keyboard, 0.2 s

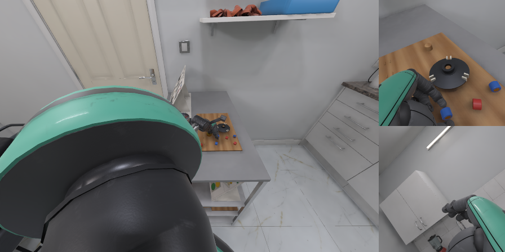R 554 -73 -81, 48 -4 88, 80 -40 -45, 96, tips 15 -12 123, 21 106 124, 4 106 125, -13 107 122, -28 104 102. L 153 539 542, 43 90 -8, -16 -1 -99, 11, tips 15 -28 125, 16 -65 126, 6 -44 74, -10 -40 66, -22 -39 59. Base. Head 63 40. Camera 569, -2 65 76, 100 3 0

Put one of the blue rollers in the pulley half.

L> f1
